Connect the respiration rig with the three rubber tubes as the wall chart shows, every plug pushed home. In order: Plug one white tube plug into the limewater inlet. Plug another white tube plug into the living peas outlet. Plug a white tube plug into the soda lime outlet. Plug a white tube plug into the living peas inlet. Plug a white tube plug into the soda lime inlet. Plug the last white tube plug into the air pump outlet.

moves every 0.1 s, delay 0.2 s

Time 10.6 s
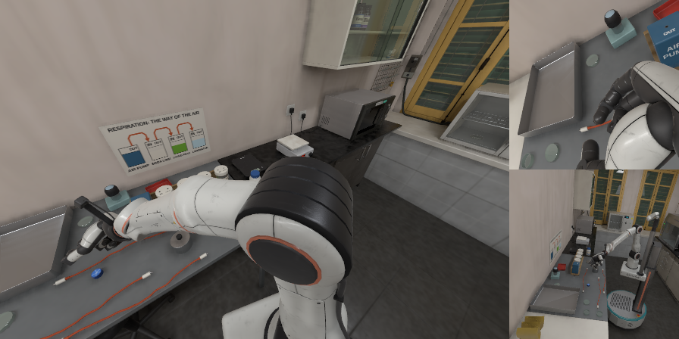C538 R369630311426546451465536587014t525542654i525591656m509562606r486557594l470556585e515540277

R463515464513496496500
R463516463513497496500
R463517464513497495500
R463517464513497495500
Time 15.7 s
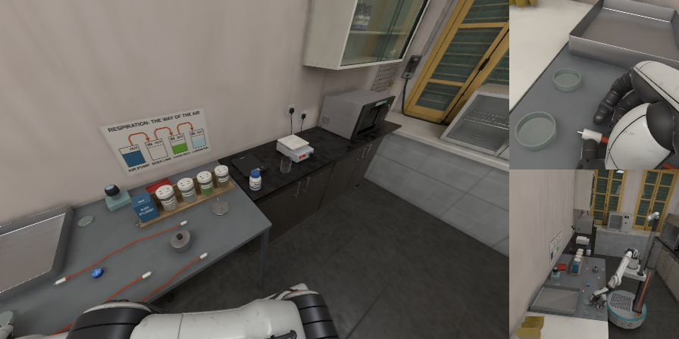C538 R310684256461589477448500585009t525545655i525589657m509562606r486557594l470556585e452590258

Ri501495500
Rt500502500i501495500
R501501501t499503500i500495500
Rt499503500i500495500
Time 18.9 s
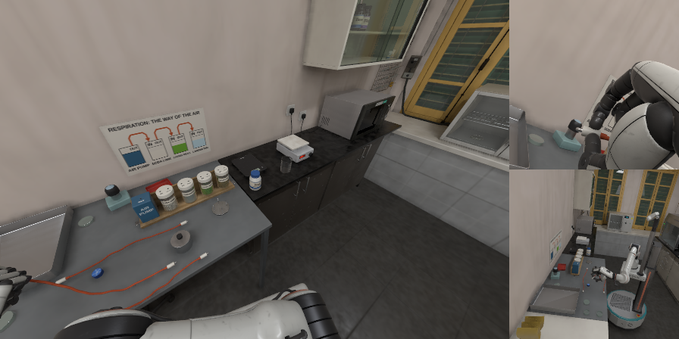C538 R339636299471562573485422560000t525551654i528578656m509564589r486561579l469560572e460578253

R540483534512502489500
R542485535510501488500
R542486535508501487500
R543488534507501488500
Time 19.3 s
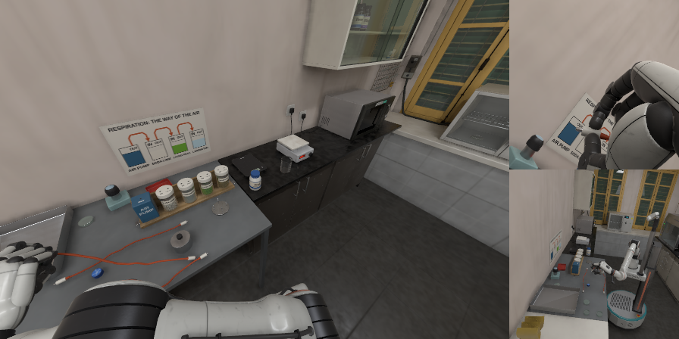C538 R355628313480547586476413542000t525551654i528578656m509564589r486561579l469560572e467568259

R543488534506502489500
R543488534506502489500
R542487533505502490500
R543487533505502491500
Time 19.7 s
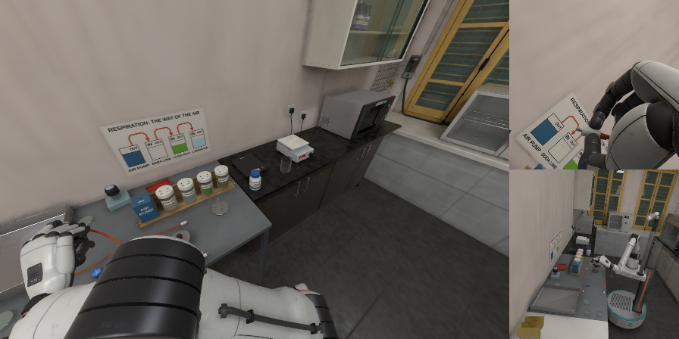C538 R376622330488540591459415532000t525551654i528578656m509564589r486561579l469560572e482553267

R543487533505503491500
R543488533505504492500
R542488532505504493500
R542488533504504493500t504520489i502482490
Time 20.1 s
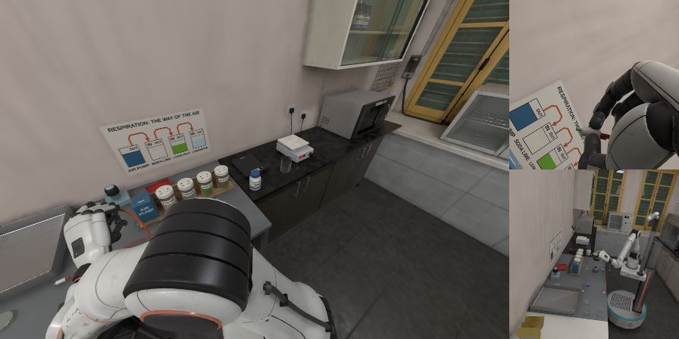C538 R394616344496534594447419527000t525551654i528578656m509564589r486561579l469560572e495546272

R541488533504504493500
R542488533505505493500
R543488532505506493500
R542488533504506493500
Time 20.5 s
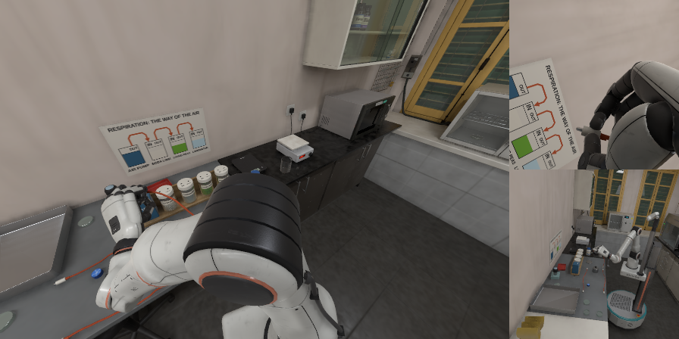C538 R410611357503528596441423524000t525551654i526578656m509564589r486561579l469560572e504542274

R541489534504507493500
R537491536503508491500
R531494539501509489500
R515500536498508486500
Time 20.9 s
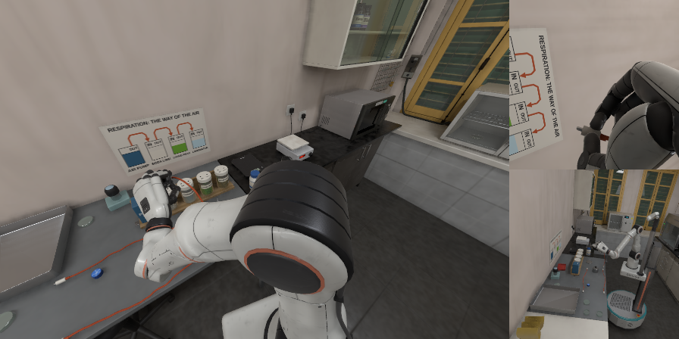C538 R431606373516520597434430526000t526551654i526578656m509564589r486561579l469560572e516539276

R500507532495507484500
R486512527493504484500
R476516523491502484500
R470518520490500484500
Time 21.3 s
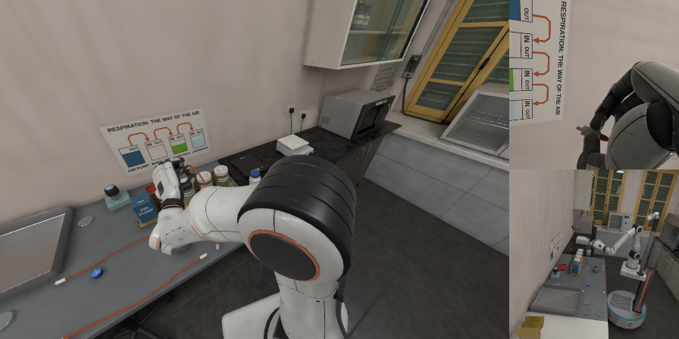C538 R436607388531519593424447537000t526551654i526578656m509564589r486561579l469560572e513540279

R467519518490498484500
R468519517490496485500
R470517515491495487500
R474514513492494488500
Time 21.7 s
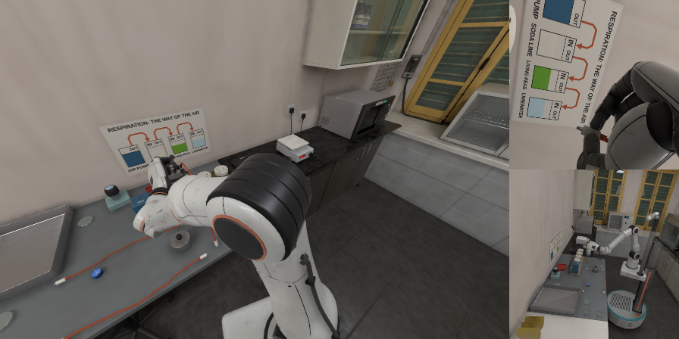C538 R426615397538523590415470543000t527552654i526578656m509564589r486561579l469560572e505543284

R478513511493494490500
R485509508495495494500
R489506505497496497500
R494502501498497499500
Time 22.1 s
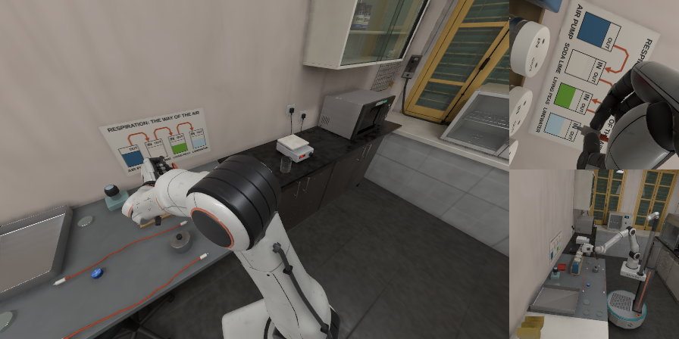C538 R415622403538526589409492541000t527552654i526578656m509564589r486561579l469560572e498547289

R498500499499498500500t502519490i504483490
Rt501517491i503485491
Rt500512494i502489494m500501499r499502499
Rt500508496i501492496
